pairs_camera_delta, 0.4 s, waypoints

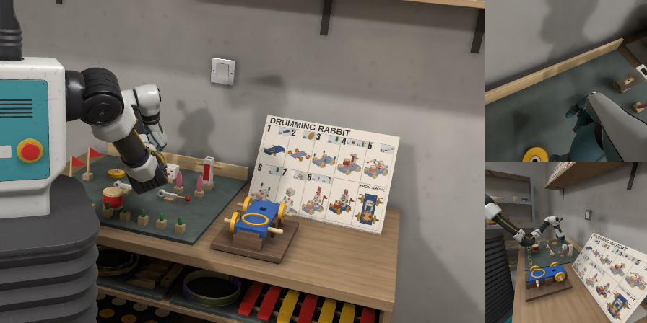R -328 -33 1838, -60 68 41, 77 38 51, 43, tips 15 7 124, 15 87 126, 6 43 74, -10 41 66, -22 39 59. Base. Camera 690, 9 -94 -32

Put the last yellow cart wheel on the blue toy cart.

position x=-72 y=+29 z=+15 rotation rx=+10.8 ry=-6.0 rz=-24.1 grip=+1 thumb thumb_x=+0 thumb_y=+0 thumb_z=+0 index index_x=+0 index_y=+0 index_z=+0 middle middle_x=+0 middle_y=+0 middle_z=+0 ring ring_x=+0 ring_y=+0 ring_z=+0 little little_x=+0 little_y=+0 little_z=+0 | base forward=+0 left=+0 turn_left=+0.0
